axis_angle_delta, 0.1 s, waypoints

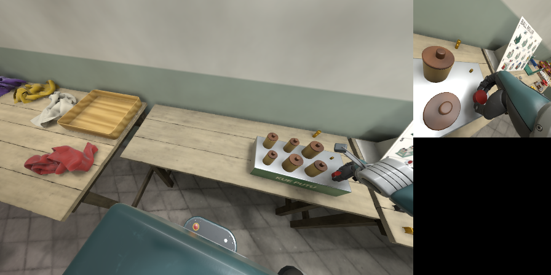R 470 -384 101, 1 1 -100, 80 -59 0, 27, tips 16 26 124, 24 68 125, 6 69 125, -10 41 57, -21 41 52. Base. Camera 120 21 619, 53 21 -82, 36 -93 0

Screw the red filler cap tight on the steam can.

position: -0.1 -0.1 0.0; rotation: 0.00 0.03 -1.00 39.2; gripper: 1.3; thumb: 0.2 1.8 -0.6; index: -0.1 -1.0 -0.2; middle: 0.0 -1.1 -0.4; ring: 0.0 0.2 -0.1; little: 0.0 0.0 0.0
base: 0.0 -0.1 0.0
